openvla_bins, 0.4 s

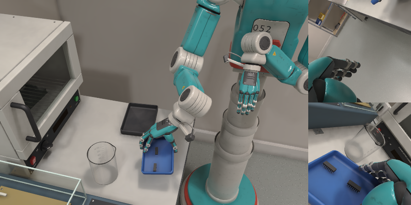R 13 122 744, -2 84 54, -100 -3 1, 63, tips 11 -10 80, 14 68 83, 1 76 81, -9 76 77, -18 70 66. L 242 -2 806, 1 73 68, 25 -67 70, 63, tips 10 8 81, 14 -69 82, 3 -70 83, -8 -70 80, -19 -69 68. Camera 671, -1 -74 -67

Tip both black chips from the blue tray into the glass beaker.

112 111 111 155 95 88 229 127 128 127 128 128 128 128 128 128 128 127 128 128 128 128 128 128 128 128 128 128 255 128 128 128 128 128 128 128 128 128 128 128 128 128 128 128
